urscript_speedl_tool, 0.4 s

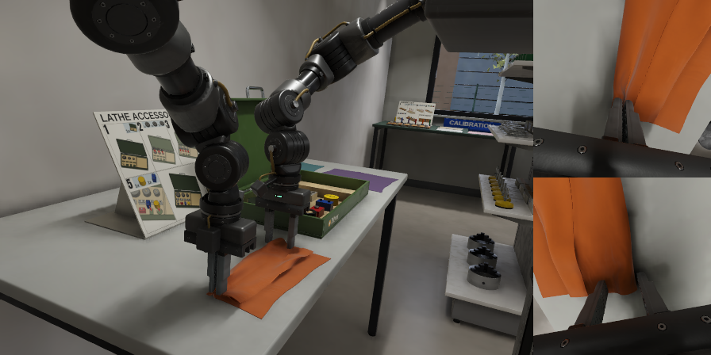R 52 334 826, 0 100 0, -89 0 45, 43. L -60 333 605, 0 100 0, 90 0 -45, 3. Base. Camera 348, 2 23 97, 100 -7 0

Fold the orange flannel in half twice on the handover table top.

speedl(in_tool([0.001, -0.009, 0.000, 0.00, 0.01, 0.00]), a=5) # right
rq_move(136) # right
speedl(in_tool([0.000, 0.000, 0.000, 0.00, 0.00, 0.00]), a=5) # left
rq_move(255) # left
set_base([0.000, 0.000, 0.000])
